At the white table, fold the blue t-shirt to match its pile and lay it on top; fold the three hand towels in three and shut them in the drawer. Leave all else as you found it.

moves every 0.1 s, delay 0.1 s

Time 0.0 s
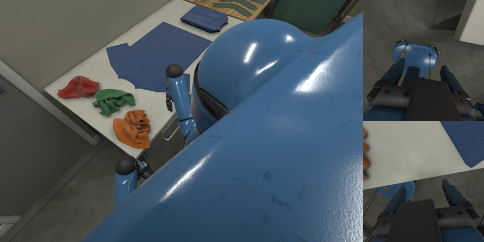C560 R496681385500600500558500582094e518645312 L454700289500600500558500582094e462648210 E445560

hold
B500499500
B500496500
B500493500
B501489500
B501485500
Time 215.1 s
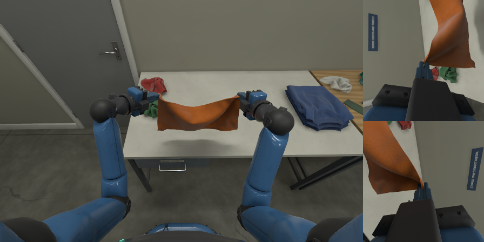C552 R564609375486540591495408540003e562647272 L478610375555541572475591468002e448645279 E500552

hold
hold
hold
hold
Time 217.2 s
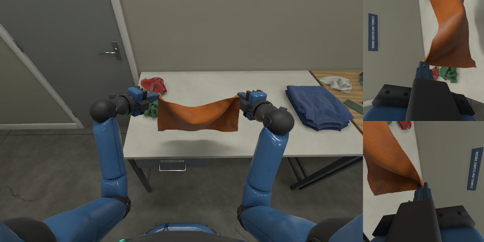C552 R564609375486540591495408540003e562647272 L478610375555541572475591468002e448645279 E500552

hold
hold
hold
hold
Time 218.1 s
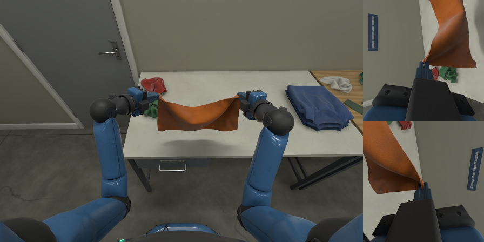C552 R564609375486540591495408540003e563647272 L478610375555541572475591468002e448645279 E500552

B509500490
B512500487
B514500484
B518500480
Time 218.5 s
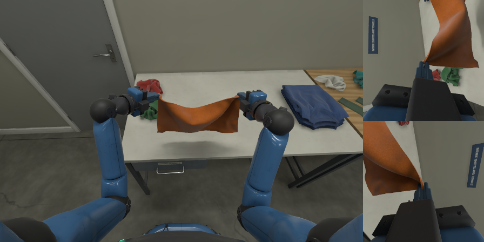C552 R564609375486540591495408540003e563647272 L478610375555541572475591468002e448645279 E500552

B521500477
B523499474
B525499470
B528499468
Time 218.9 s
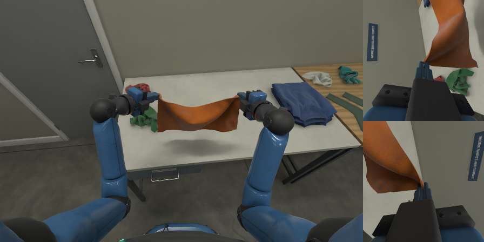C552 R564609375486540591495408540003e563647272 L478610375555541572475591468002e449645279 E500552

B531499466
B532499463
B534499461
B535499460
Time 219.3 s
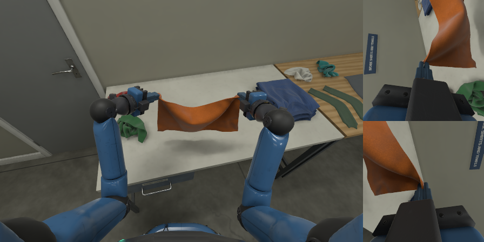C552 R564609375486540591495408540003e563647272 L478610375555541572475591468002e449645279 E500552

B536499459
R501500500 B537499457
B538499456
B539498456
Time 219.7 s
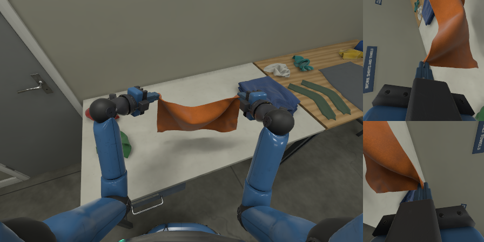C552 R564609375486540591495408540003e563647272 L478610375555541572475591468002e449645279 E500552

B538498457
B538499457
B537499458
B537499459
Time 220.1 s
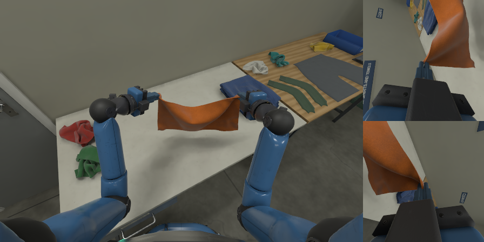C552 R564610375486540590495408540003e563647272 L478610375555541572475591467002e448645278 E500552

B535499459
B534499461
B532499463
B531499465
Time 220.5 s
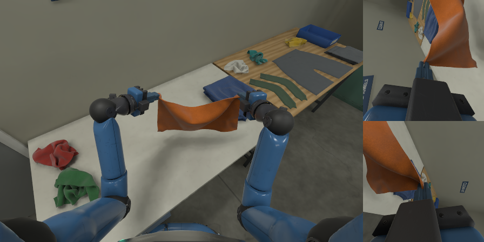C552 R564610375486540590495408540003e563647272 L478610375555541572475591467002e448645278 E500552

B528499468
B526499471
B523500473
B521500476
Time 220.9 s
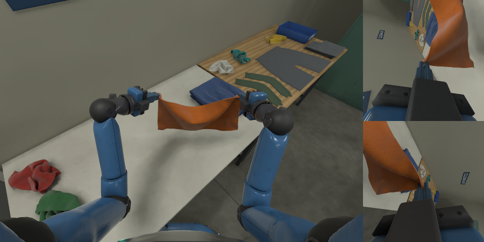C552 R564610375486540590495408540003e562647272 L478610375555541572475591467002e448645278 E500552

B518500480
B515500483
B512500486
B509500490
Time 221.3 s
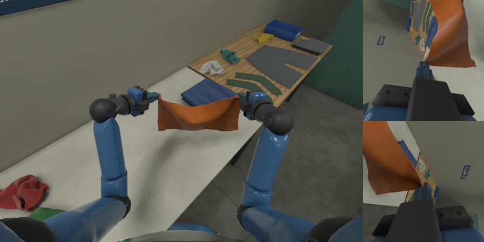C552 R564610375486540590495408540003e563647271 L478610374555541572475591467002e448645278 E500552

B505500494
hold
hold
hold
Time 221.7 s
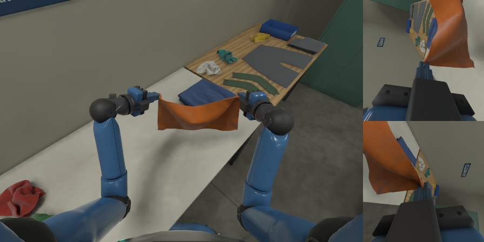C552 R564610375486540591495408540003e562647272 L478610375555541572475591467002e448645278 E500552

hold
hold
hold
hold
